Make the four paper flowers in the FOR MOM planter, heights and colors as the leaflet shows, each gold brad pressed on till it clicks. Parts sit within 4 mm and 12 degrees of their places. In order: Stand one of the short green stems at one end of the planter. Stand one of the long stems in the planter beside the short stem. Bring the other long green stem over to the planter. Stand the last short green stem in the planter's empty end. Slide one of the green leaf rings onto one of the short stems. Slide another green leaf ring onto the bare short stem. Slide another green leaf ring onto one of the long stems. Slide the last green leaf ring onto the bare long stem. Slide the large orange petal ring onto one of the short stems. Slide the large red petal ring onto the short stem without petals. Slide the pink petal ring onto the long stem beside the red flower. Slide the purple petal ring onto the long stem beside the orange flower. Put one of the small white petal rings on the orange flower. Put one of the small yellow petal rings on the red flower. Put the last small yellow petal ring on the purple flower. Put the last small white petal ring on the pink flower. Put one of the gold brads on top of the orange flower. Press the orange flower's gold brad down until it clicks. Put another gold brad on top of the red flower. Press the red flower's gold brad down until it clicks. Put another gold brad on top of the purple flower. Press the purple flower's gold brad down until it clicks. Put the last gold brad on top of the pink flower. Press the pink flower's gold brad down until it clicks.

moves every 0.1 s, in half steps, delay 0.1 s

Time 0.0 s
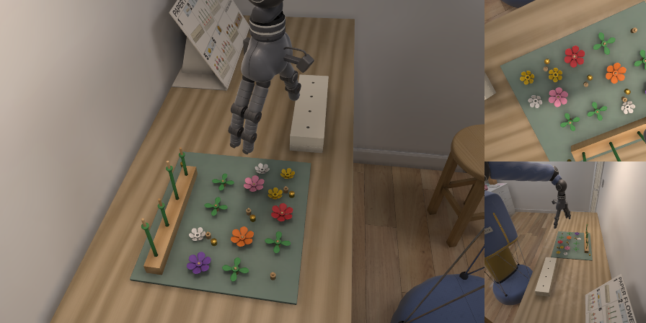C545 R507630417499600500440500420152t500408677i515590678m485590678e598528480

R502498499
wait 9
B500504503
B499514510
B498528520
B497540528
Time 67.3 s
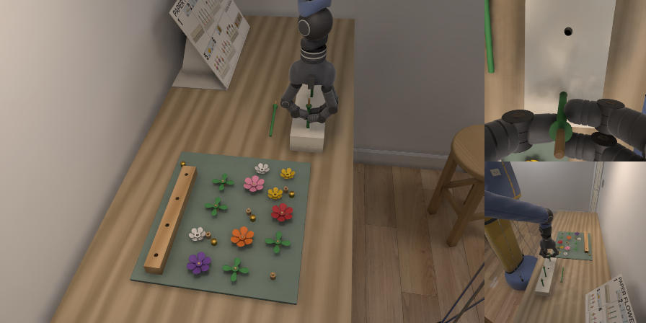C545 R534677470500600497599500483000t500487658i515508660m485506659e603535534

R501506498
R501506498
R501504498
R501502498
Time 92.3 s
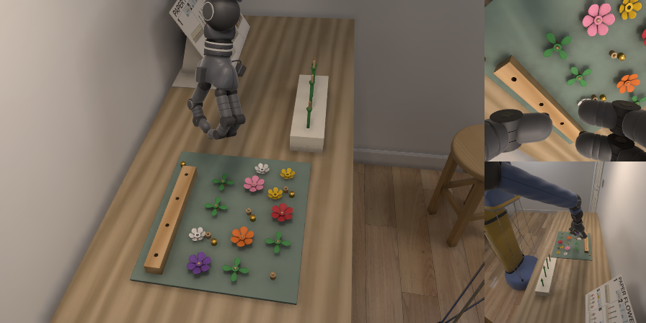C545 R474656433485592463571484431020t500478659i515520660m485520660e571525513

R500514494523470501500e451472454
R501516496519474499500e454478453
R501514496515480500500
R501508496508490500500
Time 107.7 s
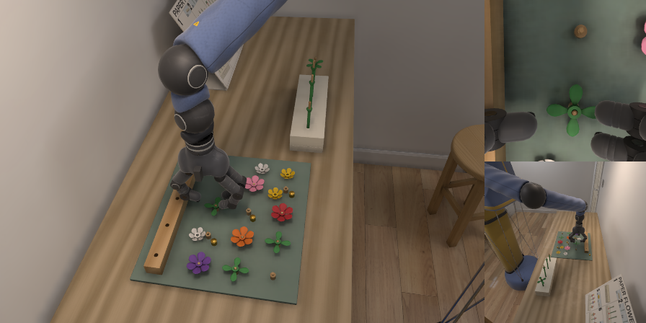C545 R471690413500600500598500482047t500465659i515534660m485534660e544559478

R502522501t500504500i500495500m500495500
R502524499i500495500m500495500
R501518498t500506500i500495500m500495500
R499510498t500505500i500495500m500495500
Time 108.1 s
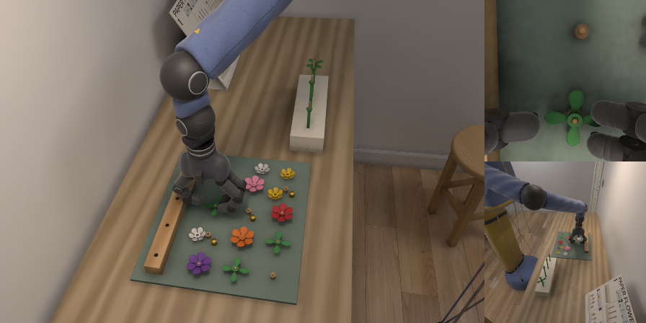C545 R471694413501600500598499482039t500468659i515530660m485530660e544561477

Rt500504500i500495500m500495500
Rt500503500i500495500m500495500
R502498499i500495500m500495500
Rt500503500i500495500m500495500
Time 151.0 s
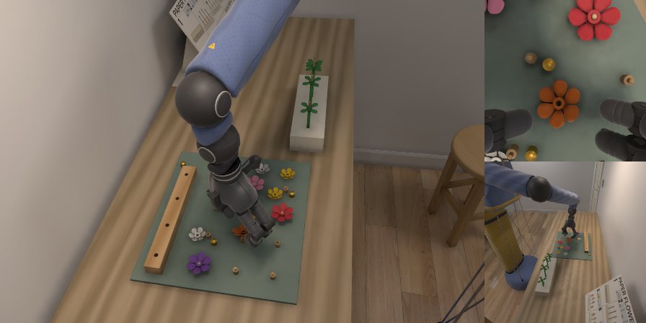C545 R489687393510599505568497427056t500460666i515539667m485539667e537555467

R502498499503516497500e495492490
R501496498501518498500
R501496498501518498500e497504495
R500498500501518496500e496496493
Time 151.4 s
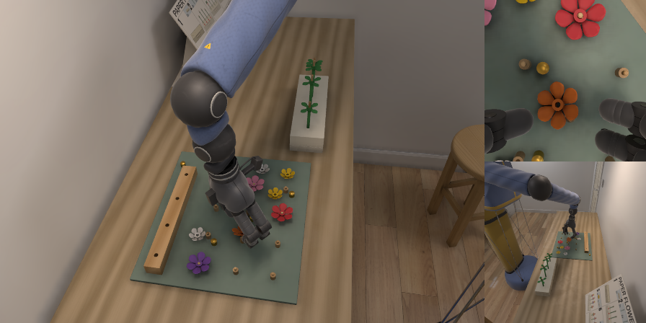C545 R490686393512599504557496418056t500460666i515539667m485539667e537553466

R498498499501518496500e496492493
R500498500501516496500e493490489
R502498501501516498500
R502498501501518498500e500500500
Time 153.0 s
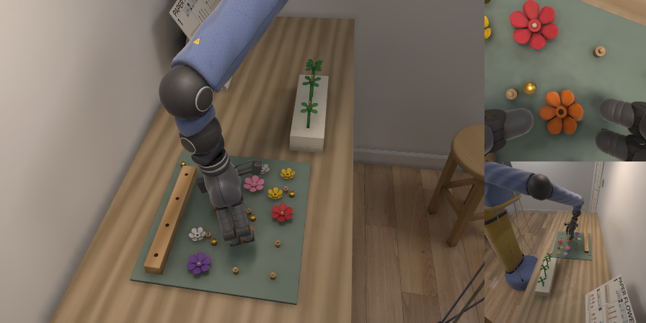C545 R489687394522597496509494401056t500460666i515539667m485539667e537552466

hold
R501498498500508500500
R501498498499516498500e505508506
R502498501499520496500
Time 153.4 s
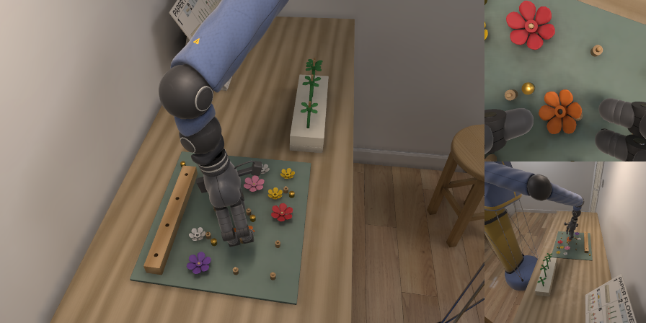C545 R489687394522597496506494400056t500460666i515539667m485539667e537553467

R502498501499520496500
R500498500499520498500
R500498500499520498500
R502500501499520498500
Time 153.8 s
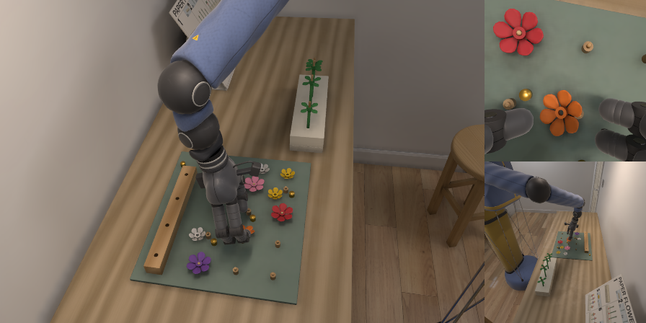C545 R489687394524597491491493401056t500460666i515539667m485539667e539555469

R502500501499520498500
R500498500499520498500
R500498500499520498500
R502498501499520498500
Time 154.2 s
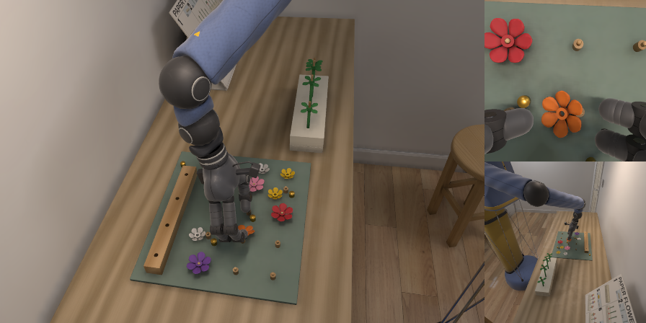C545 R489687395524596486473492404056t500460666i515539667m485539667e541558472

R502500501497520497500
R502500499497520497500
R502498501499520498500e507508511
R500498500499520498500
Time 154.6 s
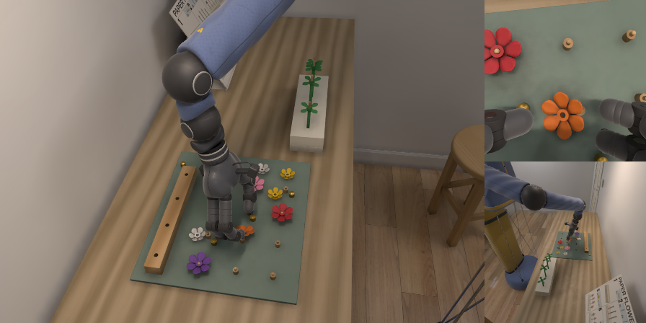C545 R489687395524595480458492409056t500460666i515539667m485539667e544561476

R501500498497520497500
R502500499497520497500
R502500501499522498500
R502498501499522498500
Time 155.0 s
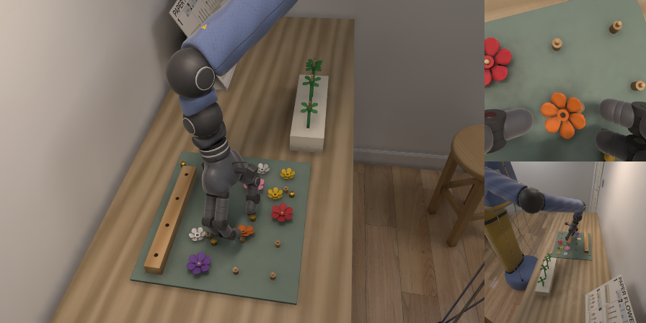C545 R489688396522594475444491417056t500460666i515539667m485539667e547563480

R502498501496520499500
R502500501496520499500
R502500499496520499500
R502500499496520499500
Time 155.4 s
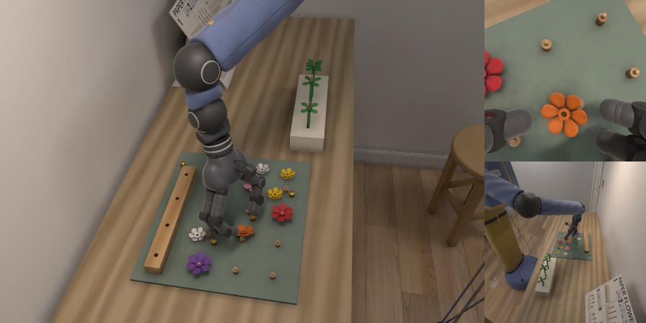C545 R489688396519593470431490428056t500460666i515539667m485539667e551567485

R502498501496520499500
R502500501496520499500
R502500499496520499500
R502500501498520499500
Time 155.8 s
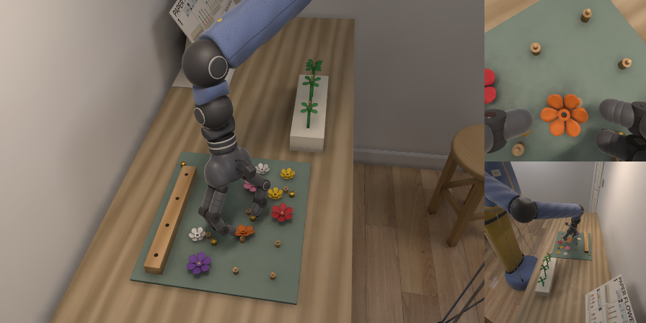C545 R490688396516592465422490438056t500460666i515539667m485539667e556571489

R502500501498522499500
R502500499496522499500e521514519
R502500499496522499500
R502500499496522499500
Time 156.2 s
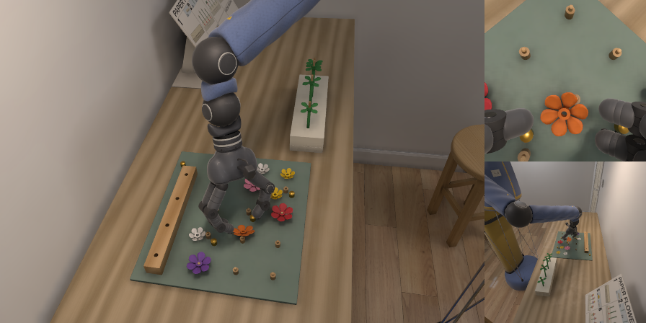C545 R490689397510591460412489454056t500460666i515539667m485539667e561574494

R502500501496520501500
R502502501496518501500
R502502499496518499500
R502500499498516499500
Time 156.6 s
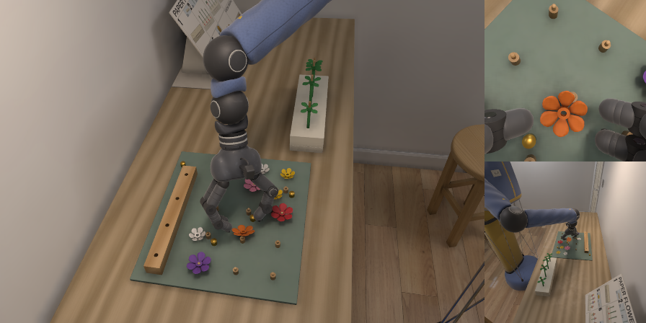C545 R490689397504590457406489468056t500460666i515539667m485539667e567578498

R502502499498514501500
R501506498
R501510498500504500500
R501506498500502500500
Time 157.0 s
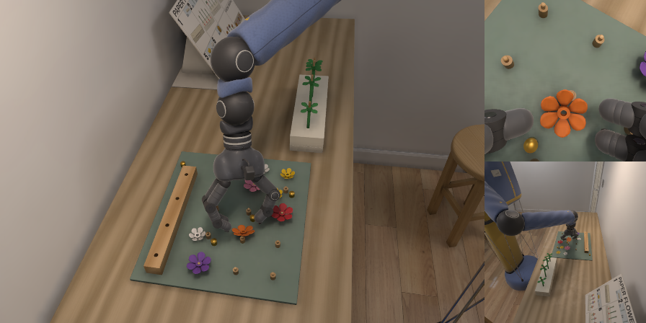C545 R490690397500589455404488476056t500460666i515539667m485539667e570581500

hold
hold
hold
R502508494502500501500t500504494i500495493m500495493
R501518490504498501500t500505493
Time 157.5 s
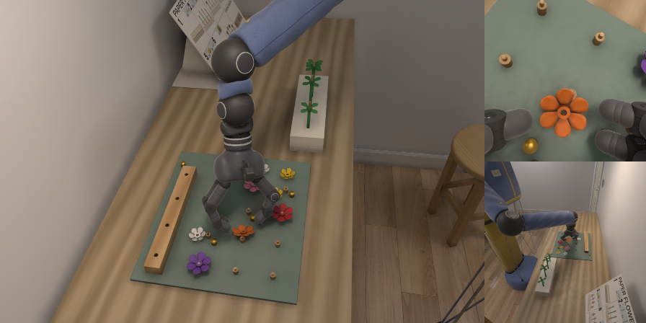C545 R490691397500589455403488477056t500460666i515539667m485539667e571582500

R500520487i500495495m500496495
R500516487i500496499m500496499
R502508492i500495500m500495500
R501502496t500501500i500495500m500495500
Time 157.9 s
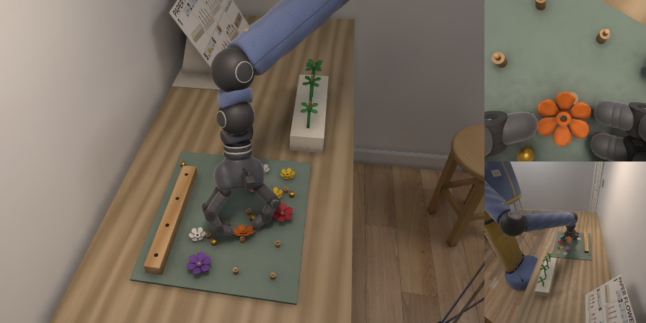C545 R489696395500590456404488476045t500465659i515533660m485533660e569584497

Rt500502500i500495500m500495500
Rt500503500i500495500m500495500
Rt500498501i500495500m500495500
Rt500503499i500500499m500499499
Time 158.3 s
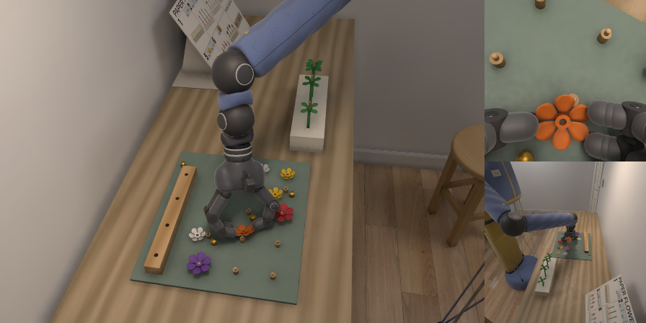C545 R489696395500590456404488476039t500466659i515527660m485527660e569585497

Rt500505499i500499499
R502498499i500500499
R501490502t500505499i500498499m500498499
R501484504m500497499e496484505
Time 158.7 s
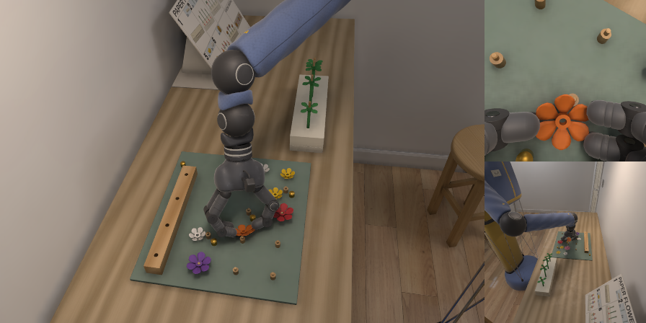C545 R490696395500590456404488476037t500468659i515527660m485528660e570585497

R500476506i500497499e498482508
R502474509
R503482505
hold
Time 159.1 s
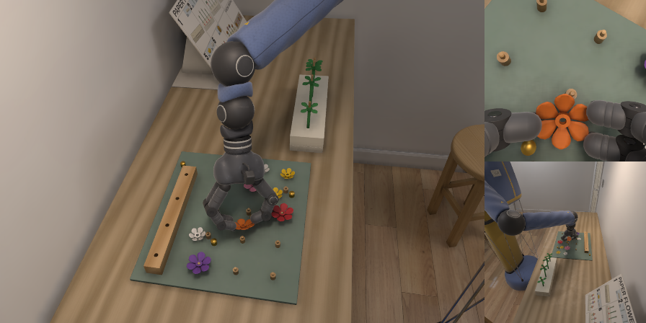C545 R489693397499590456404488476036t500468659i515527660m485527660e570581500

R501498498501500498500
hold
R502496501
R507486517
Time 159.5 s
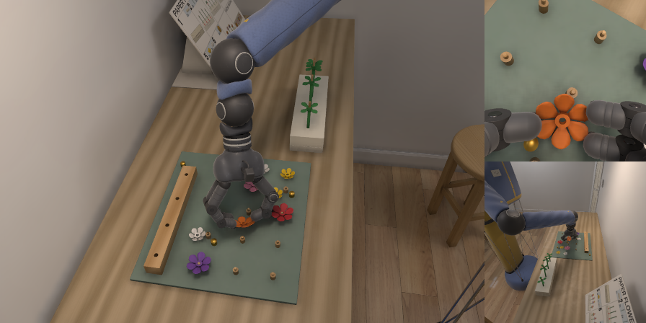C545 R490691398500590457404489476036t500468659i515527660m485527660e570581499

R516476538502502501500
R526464560504504501500
R534456575504504501500e546464556
R535452584506506500500e548458556
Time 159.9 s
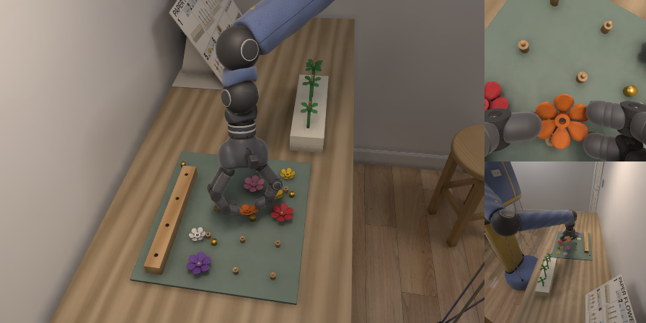C545 R493687406499591458403488477036t500468659i515527660m485527660e575578506

R535452584509508498500e549460552
R534452581509508498500e550462549
R534452581509508498500e551458547
R533450583511510499500
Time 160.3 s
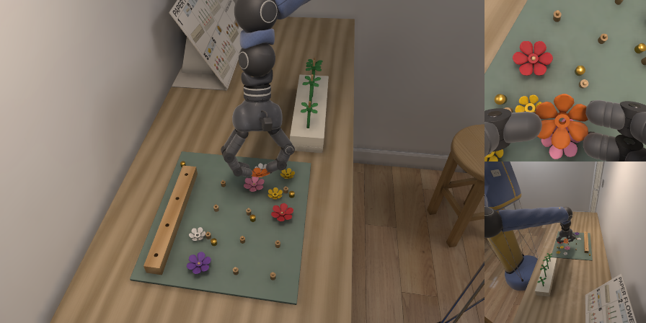C545 R499678423496593462402489482036t500468659i515527660m485527660e587569519

R534450581511510497500
R536452582511510497500
R534452581511510497500
R533454583513510498500e545458530
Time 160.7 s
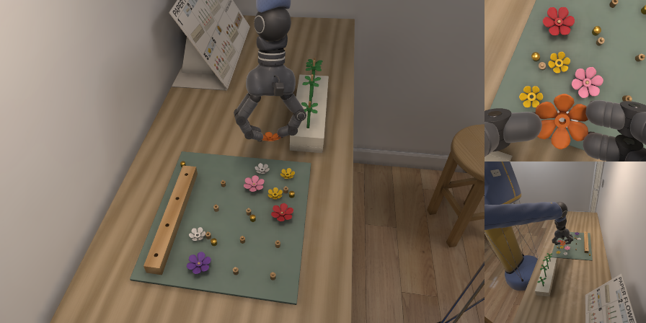C545 R508666445494595471401490490036t500468659i515527660m485527660e600559529

R533454583513510498500e546456528
R535456584511512497500e552460528
R535458586511512497500
R536462588514510496500
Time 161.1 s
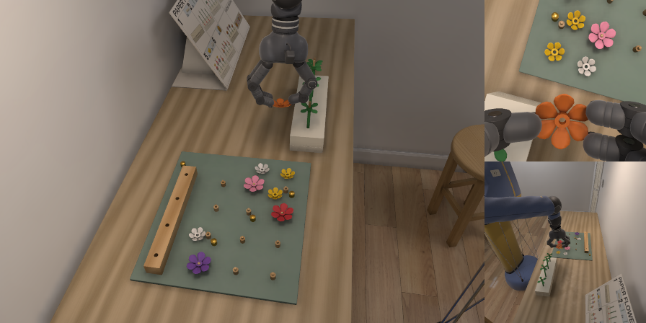C545 R515656464492598480400492498036t500468659i515527660m485527660e612550536

R536466588514510496500e545470518
R536474588512510495500e541452517
R536482588511510497500e541452517
R537494591511510497500e550480515
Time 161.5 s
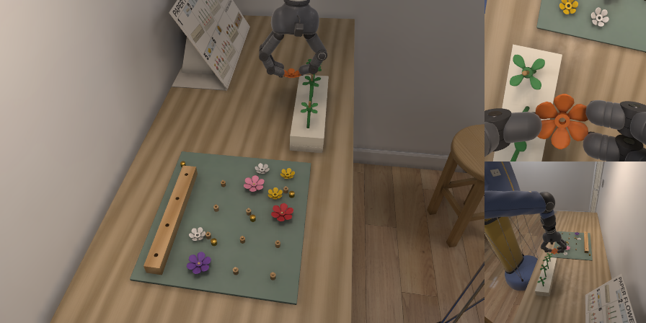C545 R522650483493599488400494504036t500468659i515527660m485527660e623541541

R539506591509510497500e547496512
R537516591509508497500
R538526589509508497500
R535528586507506498500
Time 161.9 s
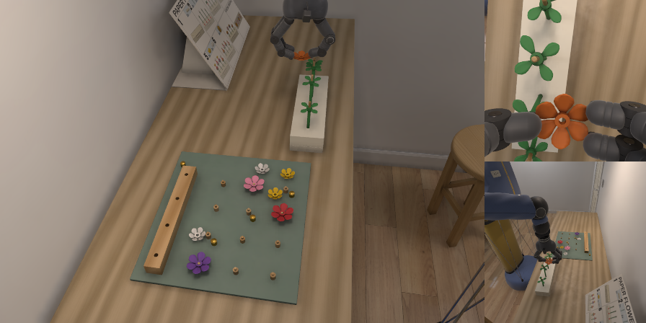C545 R532652506495600496401495512036t500468659i515527660m485527660e634538544

R532532581507504498500
R527528562e522504503
R519520541
R511510524
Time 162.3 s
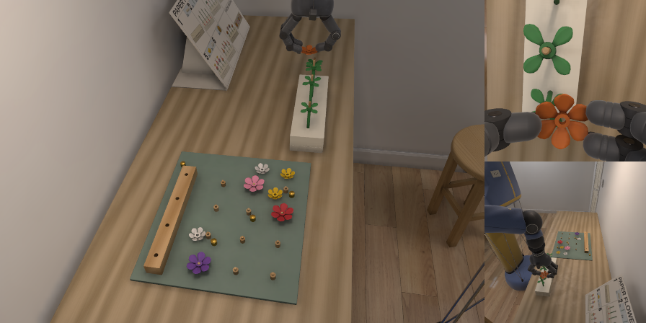C545 R539659525497600500401497515036t500468659i515527660m485527660e642540545

R509506513
hold
hold
hold
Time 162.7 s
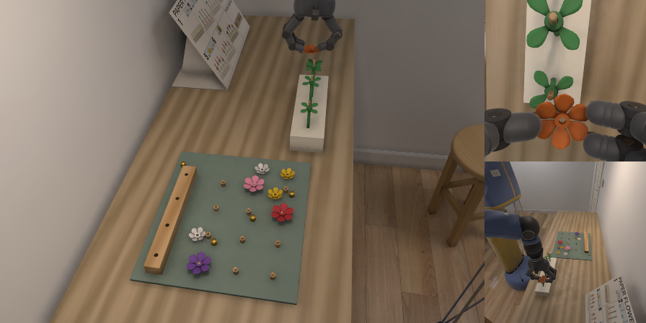C545 R540661529496600500401496515036t500468659i515527660m485527660e644540545

hold
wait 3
R502496494500502500500
R503496490
R505496489
